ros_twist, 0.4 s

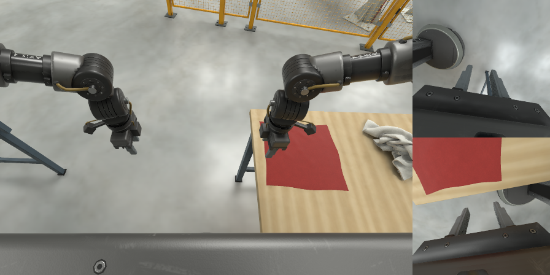R 453 -207 152, 0 0 -100, -100 0 0, 54. L 460 243 152, 1 0 -100, 100 3 1, 40. Base. Head 0 58. Camera 118 0 746, 53 0 -85, 0 -100 0

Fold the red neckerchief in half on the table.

right_twist: {linear: {x: 0.000, y: 0.000, z: 0.000}, angular: {x: 0.00, y: 0.00, z: 0.00}}
right_gripper: {position: 0.054}
left_twist: {linear: {x: 0.000, y: 0.000, z: 0.000}, angular: {x: 0.00, y: 0.00, z: 0.00}}
left_gripper: {position: 0.040}
cmd_vel: {linear: {x: 0.283, y: 0.000}, angular: {z: 0.000}}
head: {pan: 0.00, tilt: 0.00}
